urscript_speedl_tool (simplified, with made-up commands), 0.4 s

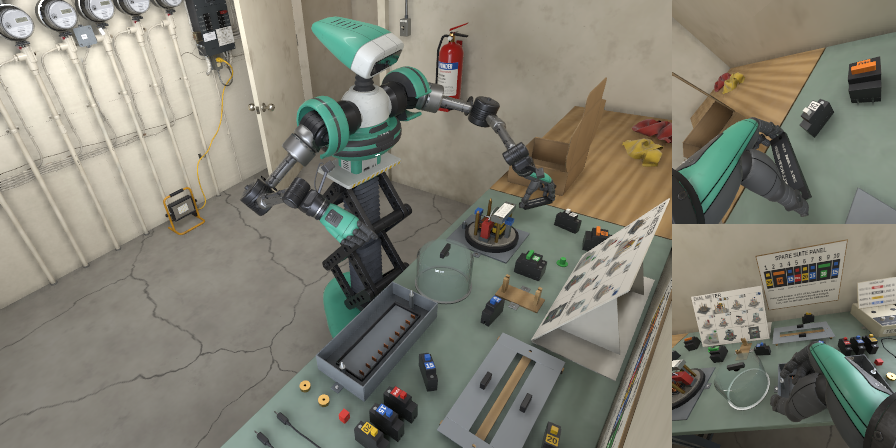R 29 670 925, 61 71 35, 50 -1 -86, 16, tips 15 25 124, 15 69 125, 6 44 74, -10 40 66, -22 39 59. L 623 830 1254, 0 100 -1, -96 0 -27, 96, tips 15 12 123, 21 -107 124, 4 -107 125, -13 -101 122, -28 -98 106. Base. Camera 912, -5 57 82, 100 9 0

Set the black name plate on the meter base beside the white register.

right: speedl(in_tool([0.000, 0.000, 0.000, 0.00, 0.00, 0.00]), a=5)
right: rq_move(212)
right: set_thumb([0.000, 0.000, 0.000])
right: set_index([0.000, 0.000, 0.000])
right: set_middle([0.000, 0.000, 0.000])
right: set_ring([0.000, 0.000, 0.000])
right: set_little([0.000, 0.000, 0.000])
left: speedl(in_tool([-0.005, 0.103, -0.103, -0.02, -0.01, 1.33]), a=5)
left: rq_move(19)
left: set_thumb([0.000, 0.000, 0.000])
left: set_index([0.000, 0.000, 0.000])
left: set_middle([0.000, 0.000, 0.000])
left: set_ring([0.000, 0.000, 0.000])
left: set_little([0.000, 0.000, 0.000])
set_base([0.000, 0.000, 0.000])
